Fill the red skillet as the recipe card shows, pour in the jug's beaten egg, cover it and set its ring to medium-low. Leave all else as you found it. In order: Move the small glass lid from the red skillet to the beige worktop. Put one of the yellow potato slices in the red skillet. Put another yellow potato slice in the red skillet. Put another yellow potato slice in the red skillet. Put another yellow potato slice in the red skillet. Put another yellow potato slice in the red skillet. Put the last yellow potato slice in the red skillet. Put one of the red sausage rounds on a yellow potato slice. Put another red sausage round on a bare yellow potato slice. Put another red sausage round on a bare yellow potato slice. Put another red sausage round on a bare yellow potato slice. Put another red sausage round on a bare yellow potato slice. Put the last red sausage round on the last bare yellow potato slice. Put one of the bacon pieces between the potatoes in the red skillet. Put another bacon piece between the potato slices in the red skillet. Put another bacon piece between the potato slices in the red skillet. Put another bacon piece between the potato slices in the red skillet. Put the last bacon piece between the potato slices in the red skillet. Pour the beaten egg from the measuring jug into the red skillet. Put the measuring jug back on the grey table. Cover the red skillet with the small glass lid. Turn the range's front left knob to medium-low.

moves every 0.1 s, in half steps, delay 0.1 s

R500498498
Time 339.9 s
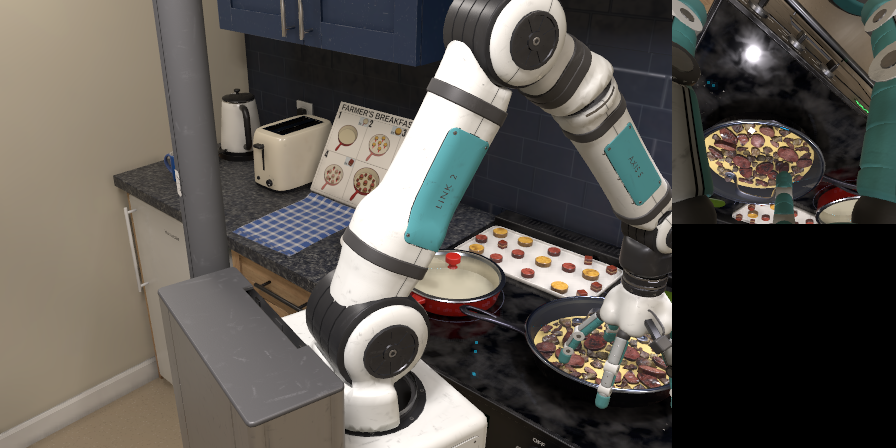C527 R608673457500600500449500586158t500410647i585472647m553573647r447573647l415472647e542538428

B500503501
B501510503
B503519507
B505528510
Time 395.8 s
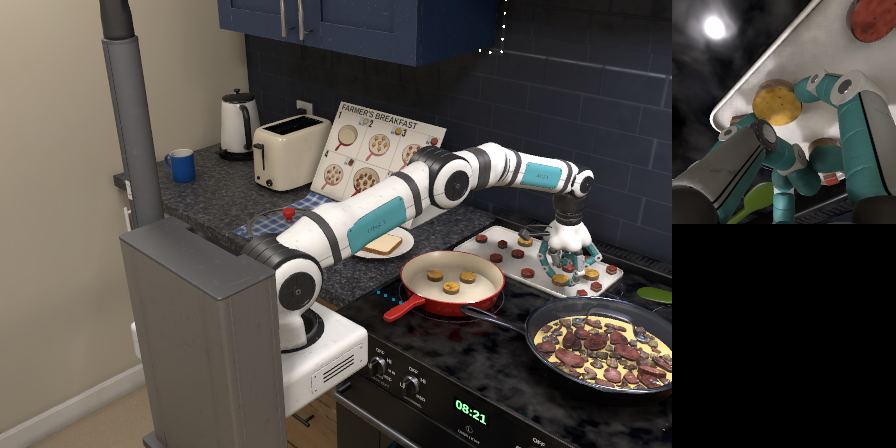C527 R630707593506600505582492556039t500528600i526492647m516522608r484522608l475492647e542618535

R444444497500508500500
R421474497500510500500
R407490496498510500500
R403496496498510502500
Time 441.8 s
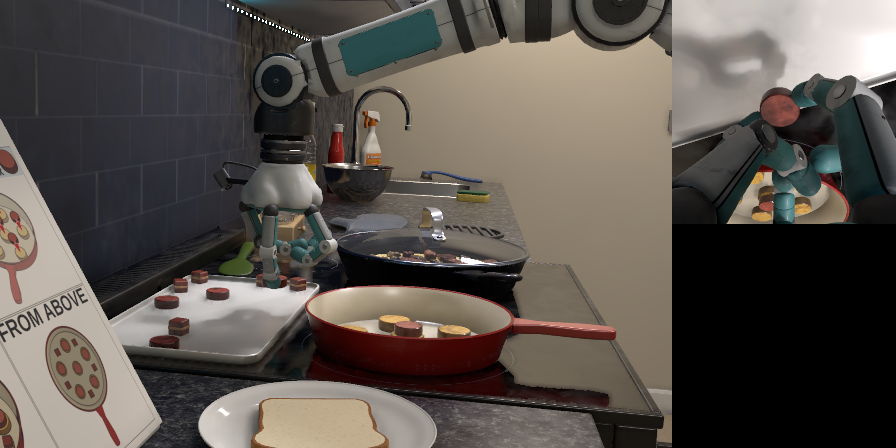C508 R484549509499600501600501510039t500528600i522494647m516522608r484522608l478493647e582457485

R570478472
R580492469
R589496465
R594498464
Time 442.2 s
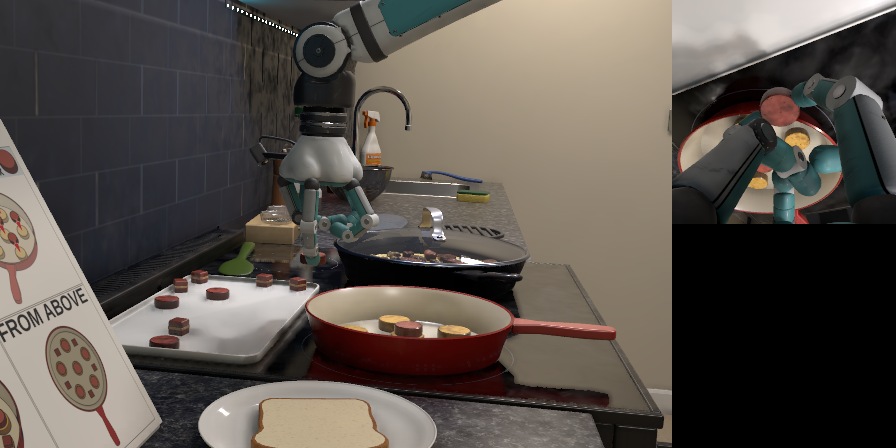C508 R500544503499600501600501510039t500528600i522494647m516522608r484522608l478493647e593437481

R595498462
R594498464
R594498464
R592500464
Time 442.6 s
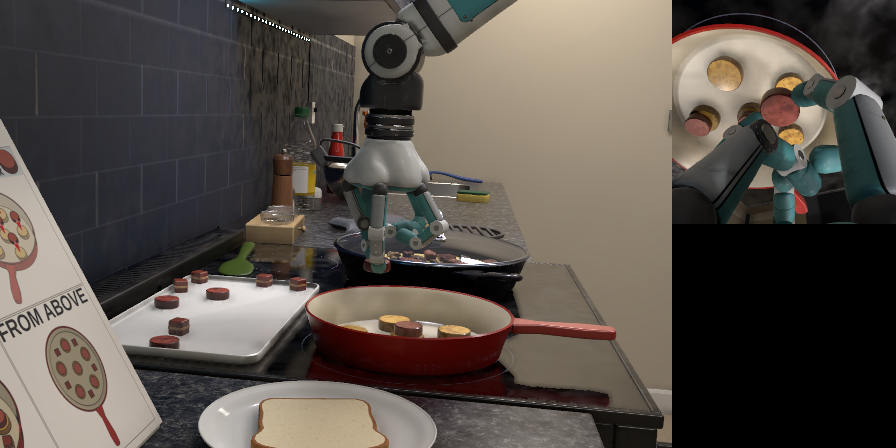C508 R518544495499600501600501510039t500528600i522494647m516522608r484522608l478493647e603426478

R586502466
R570512472
R548528482
R527530490
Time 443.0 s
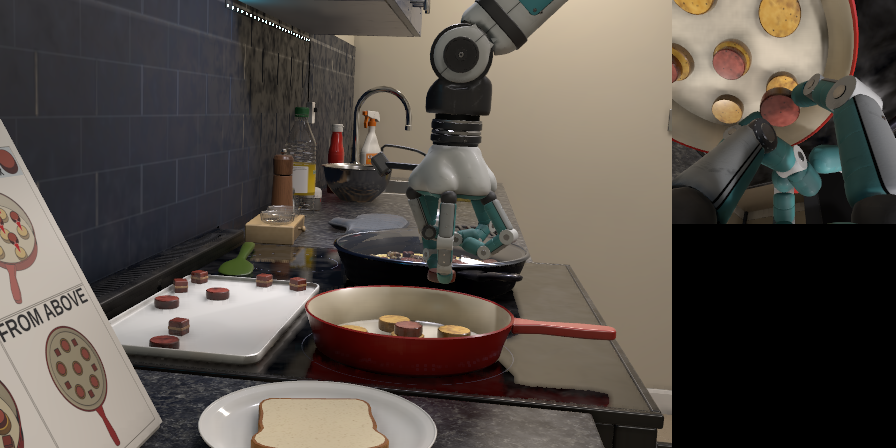C508 R538546487499600501600501510039t500528600i522494647m516522608r484522608l478493647e614417474

R514516497
hold
hold
hold
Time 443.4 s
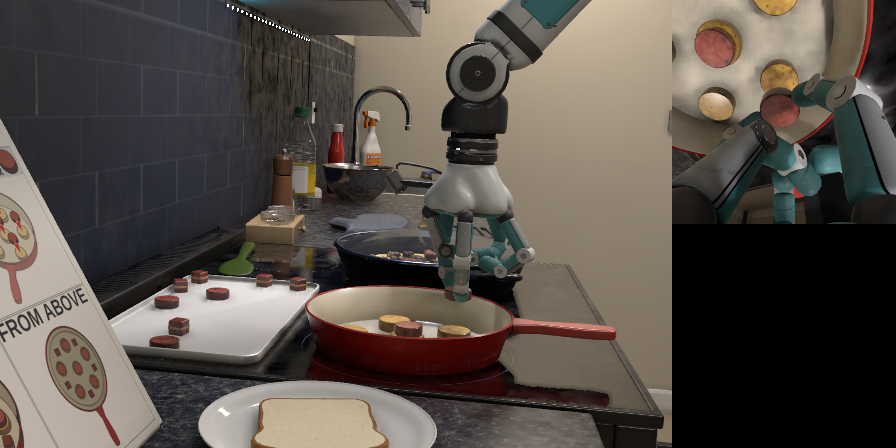C508 R540549486500600500600500510039t500528600i522494647m516522608r484522608l478493647e614417474

R501514503
R500530504497500501500
R501532503
R502528504500500500500
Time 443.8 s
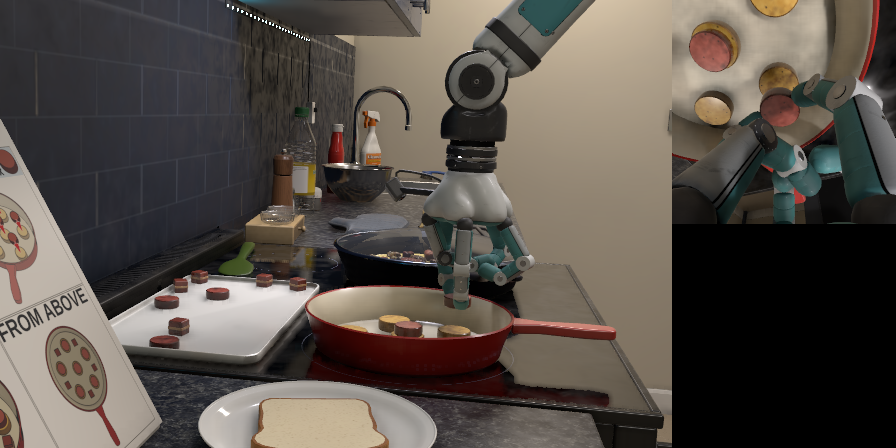C508 R540553486500600500600500510039t500528600i522494647m516522608r484522608l478493647e612419475

R503522502
R502518501
R502508501
hold
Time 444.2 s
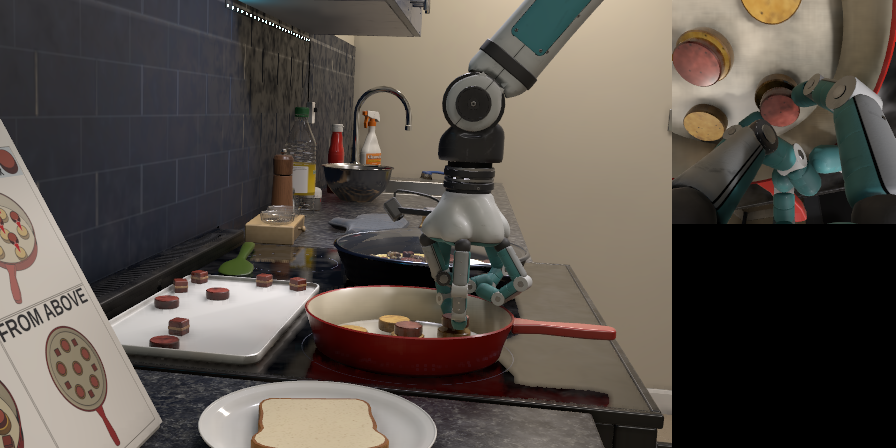C508 R540559487500600500600500510039t500528600i522494647m516522608r484522608l478493647e608422475

hold
Ri508497500l492497500
Ri507498499l493498499
Ri507498499l493498499
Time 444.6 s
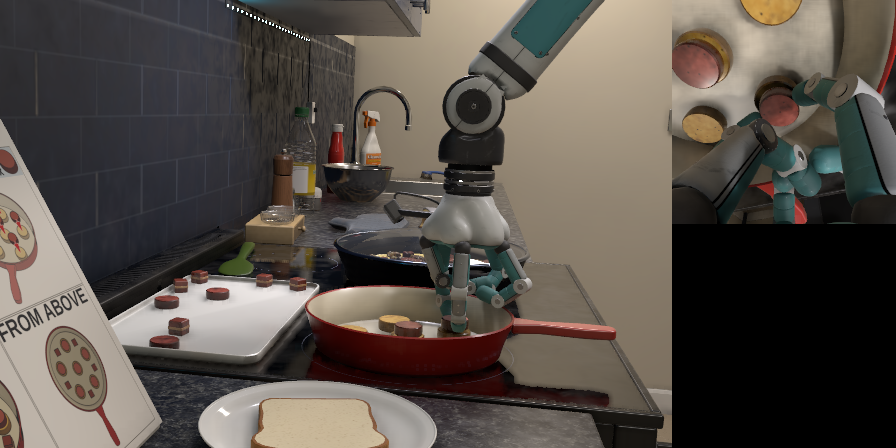C508 R540559487500600500600500510039t500528600i526492646m516522608r484522608l474491646e609421475

Ri505498500l495499500
Ri502499501l498499501
Ri500499501l500500501
hold
Ri499500500
hold
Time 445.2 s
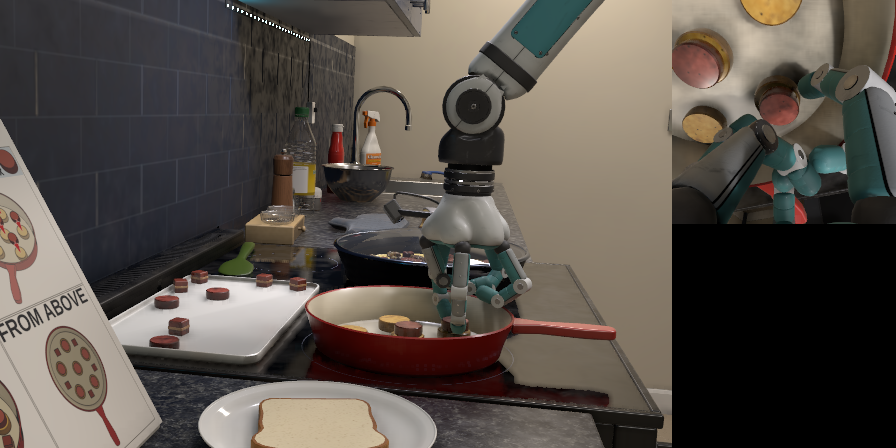C508 R540559487500600500600500510039t500528600i529491647m516522608r484522608l471491647e609421475

hold
R500466500
R493434503500494500500
R465432512500474504500
R434450521498452508500
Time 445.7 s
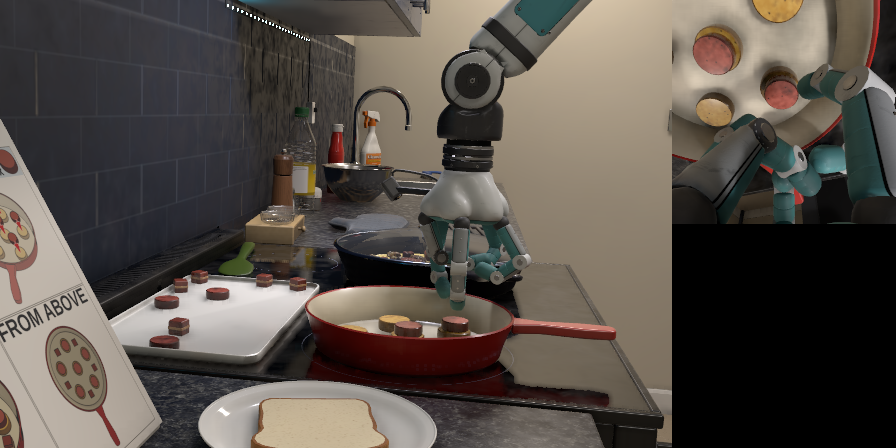C508 R536548487498600500598502519039t500528600i529491647m516522608r484522608l471491647e613418475

R420476524498440508500
R416494526498438508500
R418500523497438505500
R421500522499438502500
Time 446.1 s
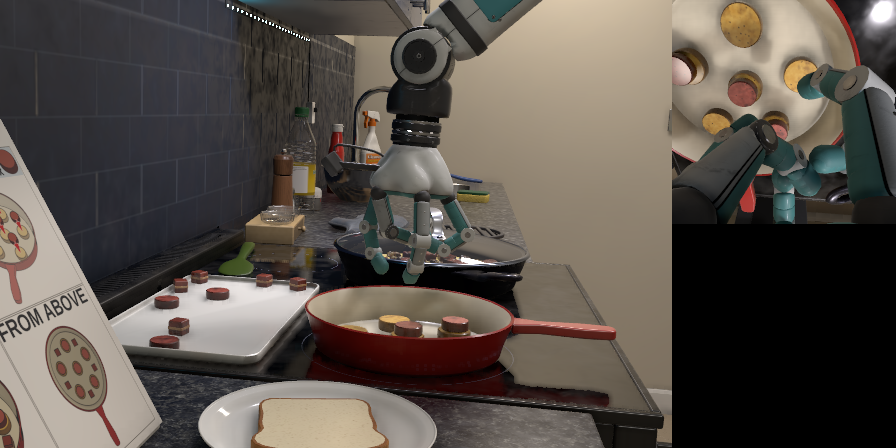C508 R517545492495600496579507561039t500528600i529491647m516522608r484522608l471491647e603426478

R422498521503438499500
R425498520504438498500
R427498517508440498500
R428500515514440497500
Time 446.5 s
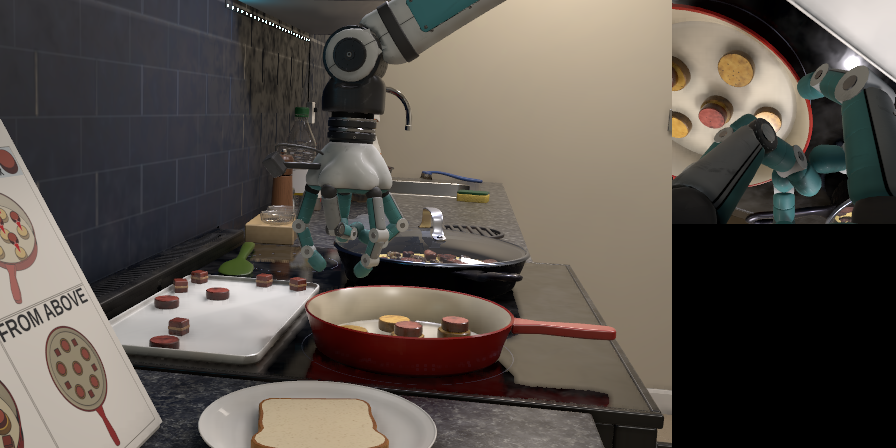C508 R502546496499600496547504588039t500528600i529491647m516522608r484522608l471491647e594436480

R429498513519440495500
R432498512523442497500
R434498512526444499500
R435498510529446501500
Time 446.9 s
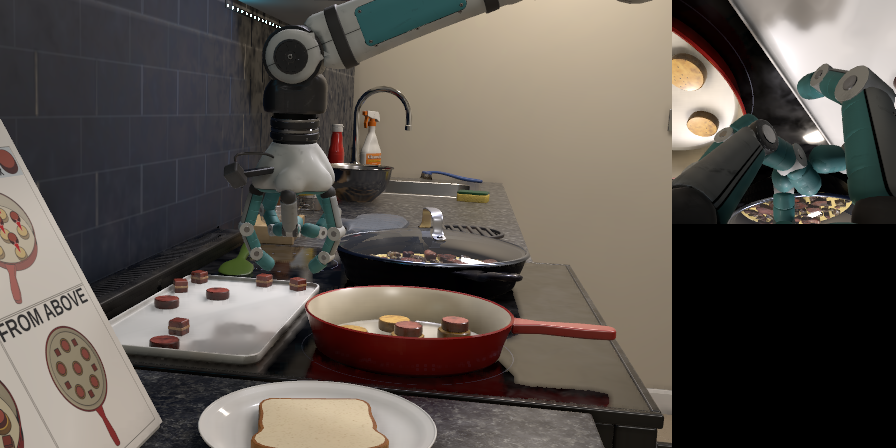C508 R484546500500599514498486599039t500528600i529491647m516522608r484522608l471491647e581456477

R437498508532448505500
R438498509533448511500
R438500509534450514500
R438504509534450518500
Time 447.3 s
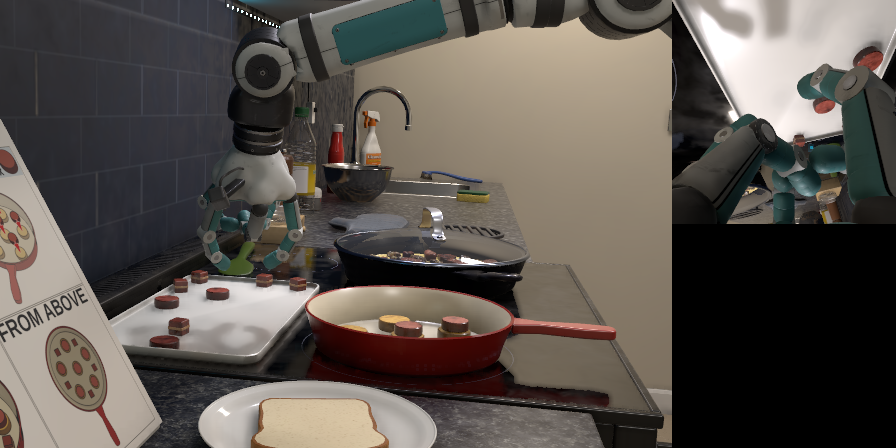C508 R471546502487594533466465587039t500528600i529491647m516522608r484522608l471491647e578463474

R439512512533450522500
R441518513532452524500
R444524511527456525500
R450528509520462524500
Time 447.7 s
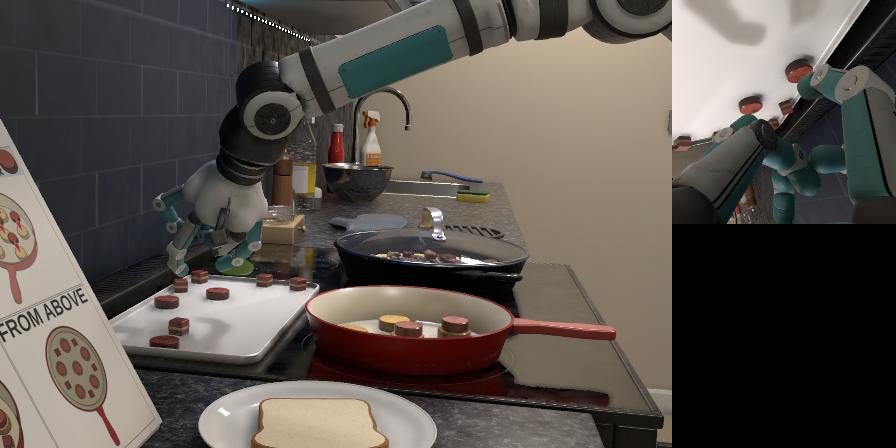C508 R454549505456578545445437555039t500528600i529491647m516522608r484522608l471491647e577465471

R473518507511476516500
hold
hold
hold
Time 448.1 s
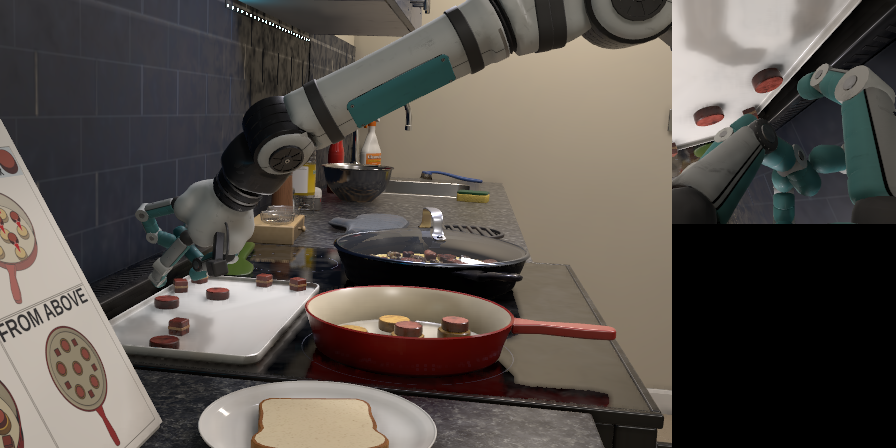C508 R450552505446572544444431545039t500528600i529491647m516522608r484522608l471491647e577465472

R502500501
hold
R498502511
R489506526
